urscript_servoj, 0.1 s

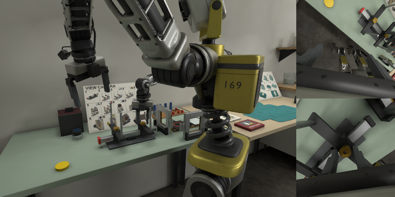R joints 84 28 -105 105 -100 74 139, 391 -77 96, 0 0 -100, -86 -50 0, 37. L joints 5 130 -1 130 -46 57 27, 322 275 321, 13 -23 -97, -1 -97 23, 110. Torso joints 467. Base. Camera -161 613 450, 58 -78 -24, -80 -60 -1
servoj([1.4709, 0.4876, -1.8394, 1.8342, -1.7451, 1.2900, 2.4272]) # right
rq_move(169) # right
servoj([0.0892, 2.2711, -0.0136, 2.2656, -0.7956, 0.9893, 0.4706]) # left
rq_move(0) # left
set_torso([0.467])
set_base([0.000, 0.000, 0.0000])

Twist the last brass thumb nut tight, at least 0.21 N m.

servoj([1.5036, 0.4822, -1.8725, 1.8360, -1.7223, 1.2642, 1.9232]) # right
servoj([0.0924, 2.2722, -0.0107, 2.2632, -0.7912, 0.9948, 0.4698]) # left
set_torso([0.465])
set_base([0.000, 0.000, -0.0001])
